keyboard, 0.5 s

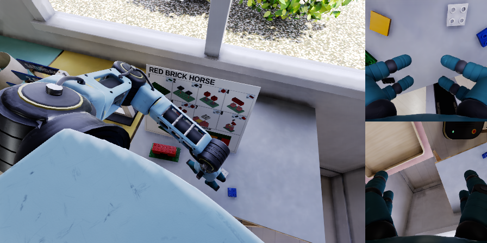R 470 278 -190, 0 100 0, -77 0 64, 112, tips 19 -66 131, 19 66 131, -19 66 131, -19 -66 131. L 80 670 157, -1 100 0, 72 1 -70, 37, tips 19 26 111, 19 -27 111, -19 -27 111, -19 27 111. Base. Head 40 60. Camera 727, 0 87 50, 100 0 0

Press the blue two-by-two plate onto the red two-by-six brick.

L> d85 f12 s58 q29
